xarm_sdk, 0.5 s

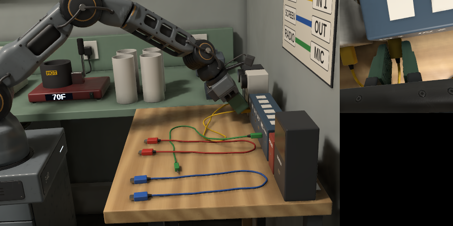R 701 131 54, 59 -5 -81, -7 -100 1, 19. Camera 487 -998 442, 1 94 -33, 100 -3 -7
arm.set_servo_cartesian([700.7, 130.6, 54.2, 179.6, -36.2, -3.8])
arm.set_gripper_position(168)

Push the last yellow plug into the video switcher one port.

arm.set_servo_cartesian([698.9, 130.4, 54.2, 179.5, -36.0, -3.7])
arm.set_gripper_position(304)
